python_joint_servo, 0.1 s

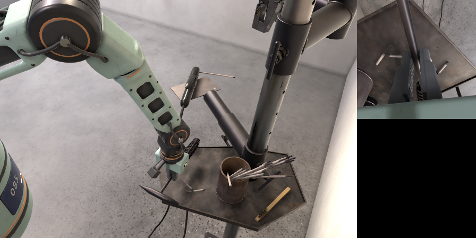R joints 9 64 9 95 -20 23 -32, 588 -27 42, 0 0 -100, -71 70 0, 9. Torso joints 383. Camera 458 -538 818, 20 69 -70, 96 -27 1
arm.servo_j([0.163, 1.111, 0.155, 1.652, -0.357, 0.407, -0.554])
arm.gripper.move(0.009)
torso.move(0.383)

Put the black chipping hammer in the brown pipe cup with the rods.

arm.servo_j([0.159, 1.104, 0.152, 1.650, -0.363, 0.418, -0.558])
arm.gripper.move(0.000)
